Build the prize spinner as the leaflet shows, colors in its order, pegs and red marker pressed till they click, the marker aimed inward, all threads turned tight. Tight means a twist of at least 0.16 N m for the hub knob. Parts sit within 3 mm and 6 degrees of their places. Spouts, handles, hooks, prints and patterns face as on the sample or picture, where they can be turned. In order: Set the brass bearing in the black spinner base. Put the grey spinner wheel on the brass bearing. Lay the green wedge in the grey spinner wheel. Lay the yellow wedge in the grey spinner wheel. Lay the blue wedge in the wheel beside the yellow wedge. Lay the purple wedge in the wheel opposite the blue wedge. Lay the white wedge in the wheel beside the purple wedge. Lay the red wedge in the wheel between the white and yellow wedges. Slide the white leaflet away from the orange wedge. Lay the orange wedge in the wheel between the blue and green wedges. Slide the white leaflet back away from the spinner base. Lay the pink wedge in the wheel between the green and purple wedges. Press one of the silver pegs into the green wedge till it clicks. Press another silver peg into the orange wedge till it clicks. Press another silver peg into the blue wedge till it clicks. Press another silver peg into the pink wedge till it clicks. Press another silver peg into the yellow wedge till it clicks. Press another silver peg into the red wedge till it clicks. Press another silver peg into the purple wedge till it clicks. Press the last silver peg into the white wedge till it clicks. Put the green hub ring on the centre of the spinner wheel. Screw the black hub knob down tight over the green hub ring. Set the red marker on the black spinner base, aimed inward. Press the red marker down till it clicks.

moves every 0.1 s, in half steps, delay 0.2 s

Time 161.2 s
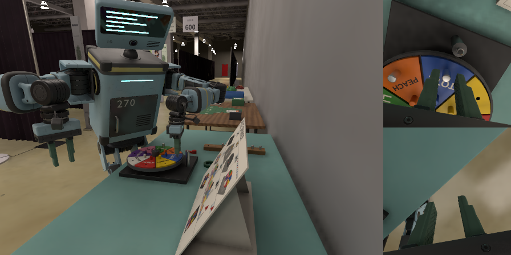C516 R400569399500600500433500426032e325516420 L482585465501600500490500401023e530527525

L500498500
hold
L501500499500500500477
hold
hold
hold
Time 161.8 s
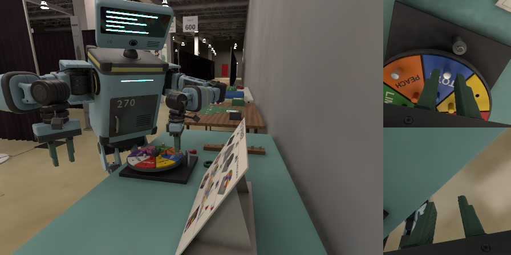C516 R400569399500600500433500426032e325516420 L482584465501600500490500401009e530527525

L499504501
L499508501
L500512500
L500514500
L500516500e499500499
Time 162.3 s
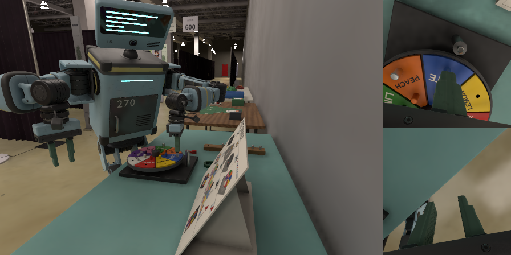C516 R400569399500600500433500426032e325516420 L482585466501600500490500401000e530528525

L500516500
L500520500
L500526503
L500528503
L500528503
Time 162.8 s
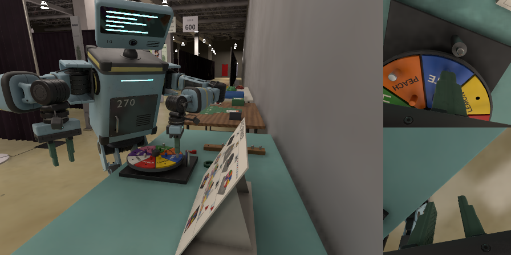C516 R400569399500600500433500426032e325516420 L482587465501600499490499401000e530527525

hold
hold
L500512503
L500502503
L500494503
L500482503500500500530
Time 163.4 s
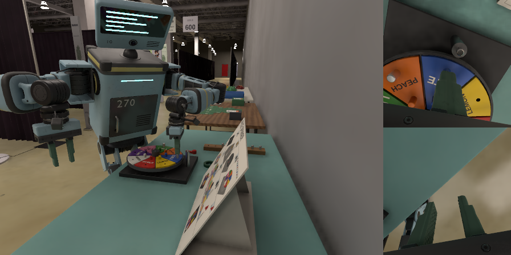C516 R400570399500600500433500426032e325516420 L482587465501600500490500401000e530528525

L504470504
L513466512
L542476538
L568490564
L583506581
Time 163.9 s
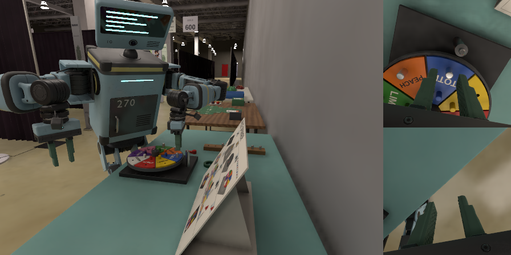C516 R400569399500600500433501426032e325516420 L486581469501600500490500401030e534524530

L584516584e544496607
L584520584e537494611
L583520581e527496610
L586524583e520498612
L586522583e511494613
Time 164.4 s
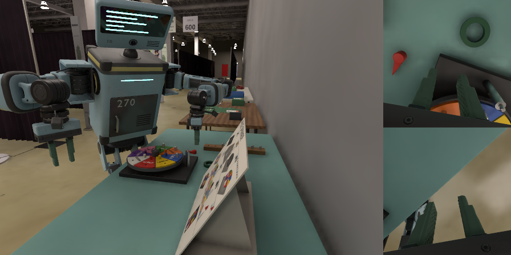C516 R400569399500600500433501426032e325516420 L508585491501600500490500401030e545524559

L585522582
L586520581
L583520581
L579518577
L562514559
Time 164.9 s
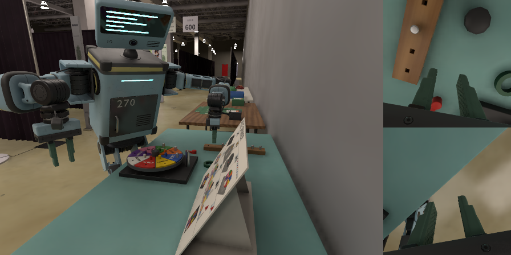C516 R400569399500600500433500426032e325516420 L531590513500600500490500401030e545522589

L542508538
L519504517
hold
hold
hold
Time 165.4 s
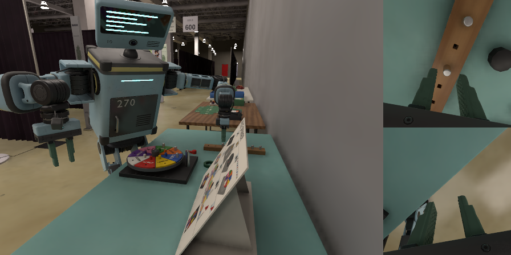C516 R400569399500600500433500426032e325516420 L541592523500600500490500401030e542521598

L500500500
L500506500500502500500
L500516500
L500526500
L500532500
L500528500
L500518500
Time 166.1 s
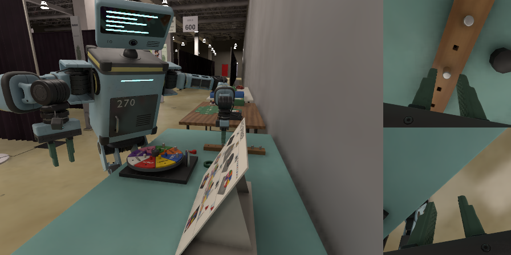C516 R400569399500600500433500426032e325516420 L541596523500600500489500401030e542523597

hold
hold
L500502500500500500470
hold
hold
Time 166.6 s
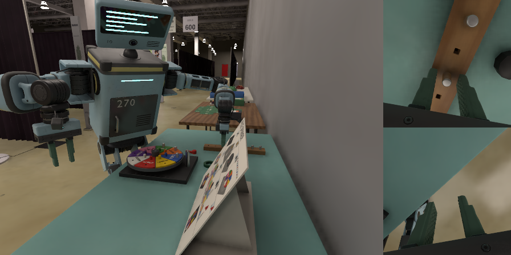C516 R400569399500600500433500426032e325516420 L541600523500600500489500401030e542523597

hold
hold
hold
L500498500
L500490500
L500480500
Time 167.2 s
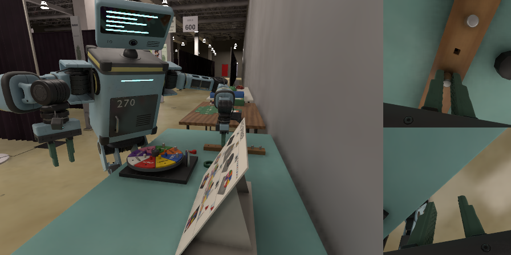C516 R400569399500600500433500426032e325516420 L541600523500600500489500401012e542523597

L500470500e501482501
L500464500e500484506
L500474500e500492503
hold
hold
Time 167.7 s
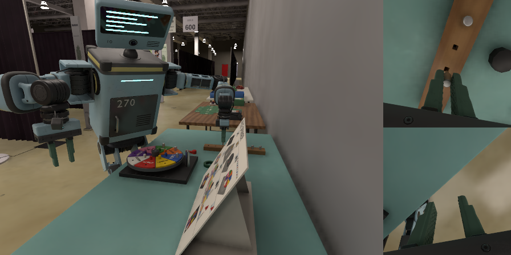C516 R400569399500600500433500426032e325516420 L541593523500600500489500401012e542520598

hold
L481498491
L458496478
L426492463
L401488451
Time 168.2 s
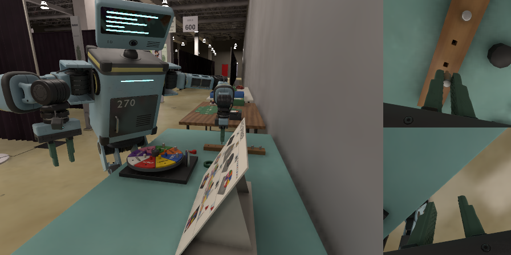C516 R400569399500600500433500426032e325516420 L536592521501600500489500401012e543521596

L388486445
L389482443e509510406
L389478443e504506394
L388476442e495508383
L390478446e487510383
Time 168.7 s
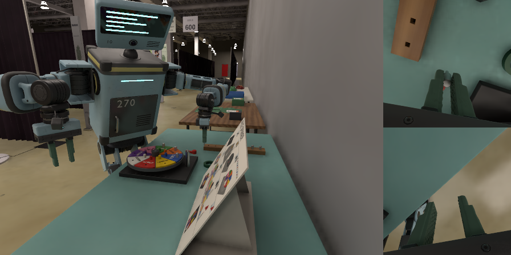C516 R400569399500600500433500426032e325516420 L508588506501600500489500401012e546524573

L390474446e477506379
L384480455
L381486465
L376494477500502500500
L376500488
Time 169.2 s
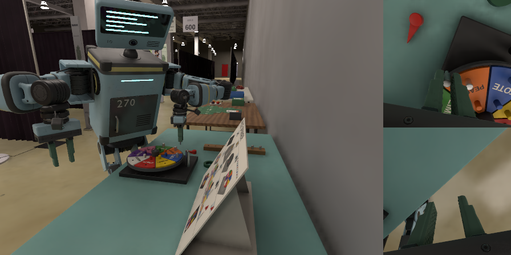C516 R400569399500600500433500426032e325516420 L477582493502600500489500401012e538527540

L377508499
L383512507
L408512509e436516437
L439508507
L472504504
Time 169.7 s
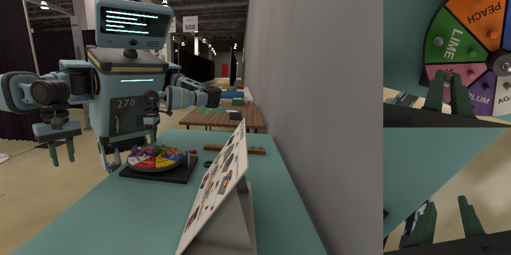C516 R400569399500600500433500426032e325516420 L447584493502600499488500401012e520533515

hold
hold
L500504500
L500508500
L501512501
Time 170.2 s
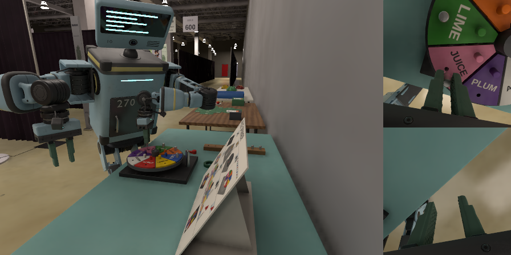C516 R400569399500600500433500426032e325516420 L443585493502600499488499401012e517534513

L503512500
L500514500
L500514500
L500508500
hold
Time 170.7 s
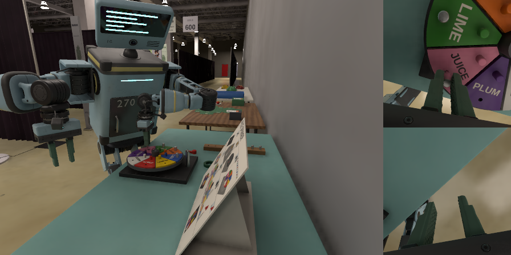C516 R400569399500600500433500426032e325516420 L443588493502600499488499401012e517536513

hold
L500510500
L500518500
L500522503
L500522503
L500524503
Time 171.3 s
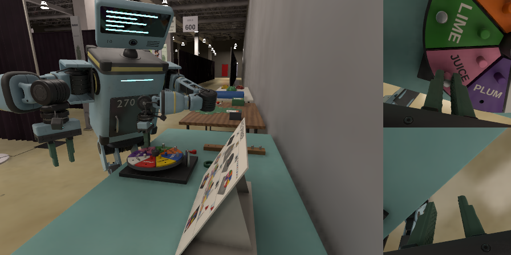C516 R400569399500600500433500426032e325516420 L443590493502600499488499401012e517537514

L500524503
L500520503
L500518503
L500510503
L501500501
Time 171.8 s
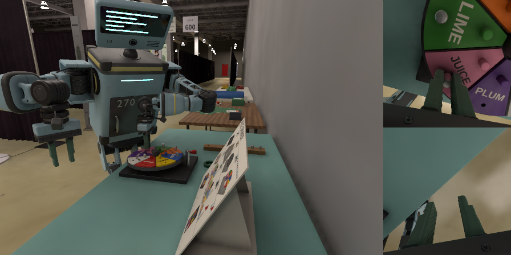C516 R400569399500600500433500426032e325516420 L443592493502600498488499401012e517538514

L501496501
L499492501
L499494501
hold
hold
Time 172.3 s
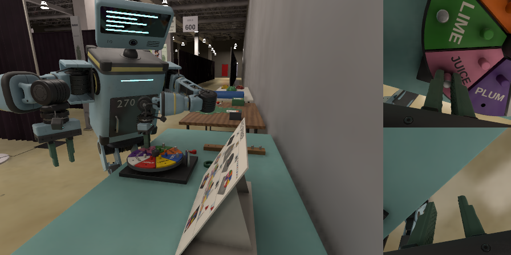C516 R400569399500600500433500426032e325516420 L443591493502600499488499401012e517537514

L500498500500500500511
hold
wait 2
L500496500
L500488500
L524476500500500500507
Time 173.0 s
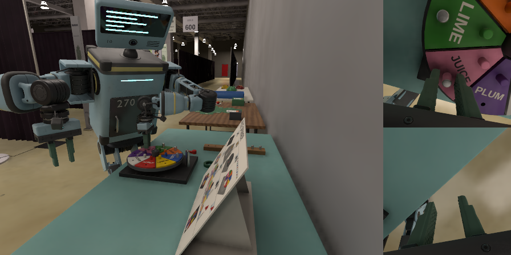C516 R400569399500600500433500426032e325516420 L443591493502600499488499401023e517537514

L567466501
L603466502500498500500
L623472504500496500500
L626482506
L628492510501496501500
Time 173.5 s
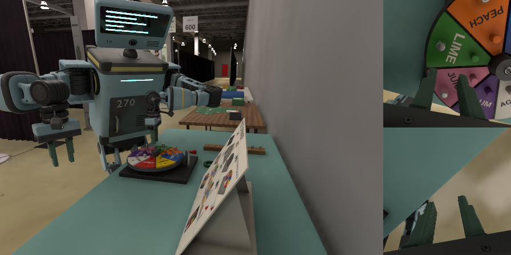C516 R400569399500600500433500426032e325516420 L463583494502600499490499401030e531529528

L628500516500496500500
L630504523500496500500
L626510528500496500500
L628514532500496500500e521482611
L625518535500496500500e511482599
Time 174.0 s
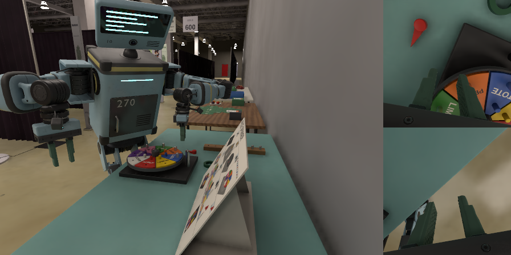C516 R400569399500600500433501426032e325516420 L494582498501600500493500400030e545525560

L625518535500494497500
L623520533
L625520532500496500500
L626518530500496500500
L628516529501496499500
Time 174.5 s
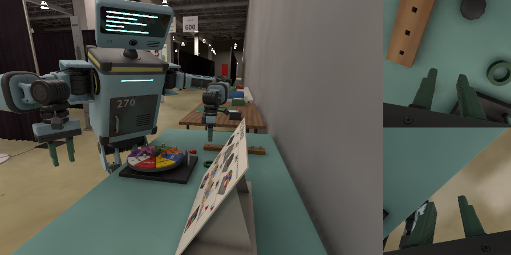C516 R400569399500600500433500426032e325516420 L531587508500600500497500400030e545522583

L625516526
L626516525500496500500e499494507
L607514521
L579508514
L544506508500500497500
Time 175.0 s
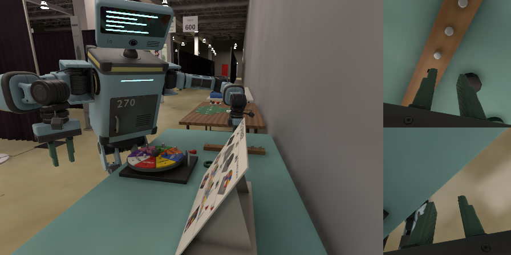C516 R400569399500600500433500426032e325516420 L562591515499600500501500400030e545521588

hold
hold
L499500499
hold
hold
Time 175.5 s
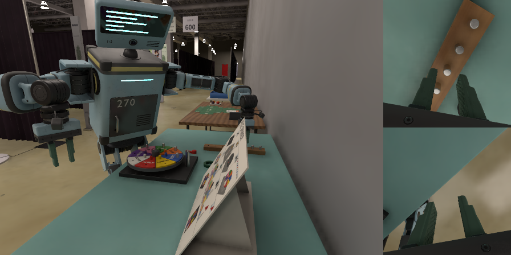C516 R400569399500600500433500426032e325516420 L570592516500600500501500400030e545522588

hold
L499502499
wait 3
L500510500500502500500
L500522500
L501530499
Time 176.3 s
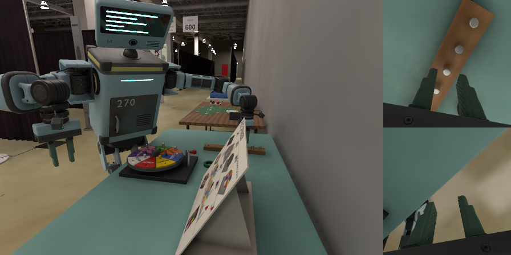C516 R400569399500600500433500426032e325516420 L570593516500600500501500400030e545522587

L503530500
L500524500
L500512500
L500504500
hold
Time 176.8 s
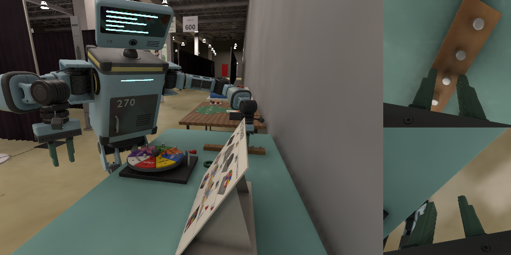C516 R400569399500600500433500426032e325516420 L570599516500600500500500400030e545524586

L500500500500500500470
hold
hold
hold
hold
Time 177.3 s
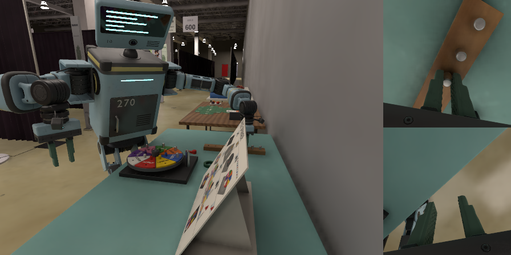C516 R400569399500600500433500426032e325516420 L570600516500600500500500400012e545524586

L500492500
L500482500
L500468500
L500462500
L500476500
L500494500
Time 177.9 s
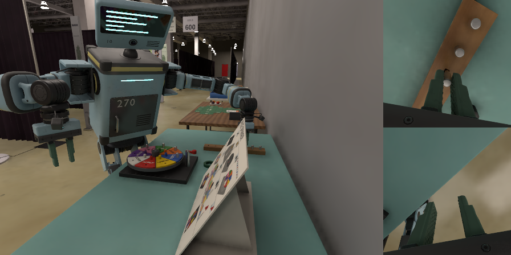C516 R400569399500600500433500426032e325516420 L570593516500600500500500400012e545522587

hold
hold
L484496485
L463492466
L436486442e507496463
L414482425e507494447
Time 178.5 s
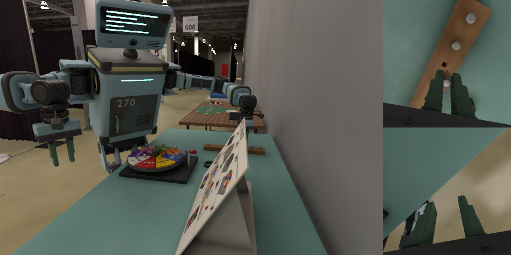C516 R400569399500600500433500426032e325516420 L566592512500600500500500400012e545522585

L404478416
L404476416
L404474416
L404472416e493496413
L405470417e488490409
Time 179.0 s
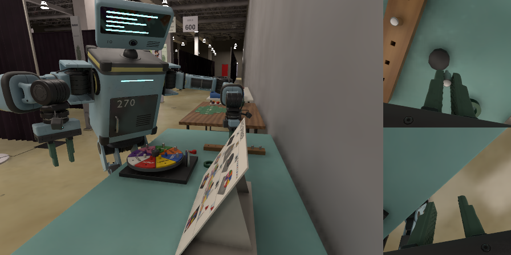C516 R400569399500600500433500426032e325516420 L541586491501600500500500400012e546522567

L405468420e481492408
L401470419e474494404
L400476423e467494405
L392486429e461498406
L389494435e454502410
